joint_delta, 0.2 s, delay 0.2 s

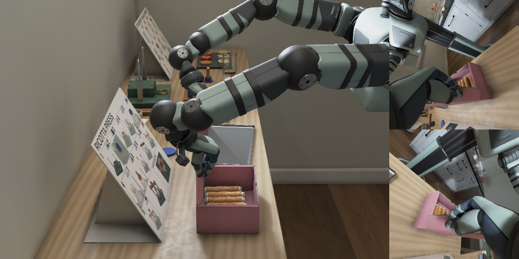R joints 108 5 32 58 -10 -75 -136, 533 -24 1044, 12 26 -96, -88 47 1, 0, tips 11 30 104, 17 41 104, 4 43 104, -11 45 103. L joints 105 26 18 46 -32 -95 -138, 539 271 1043, 11 -25 -96, 88 47 -2, 0, tips 11 -33 104, 16 -43 105, 4 -46 105, -11 -48 103. Torso joints 841. Base. Camera 514 1436 1638, 3 -92 -39, -100 -3 -2

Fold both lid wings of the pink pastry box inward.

R546566530653543674607500t503514495i499496497m500497499r501493497 L587542442665504662607500t503483493i500509496m500505497r500505498 B500500500
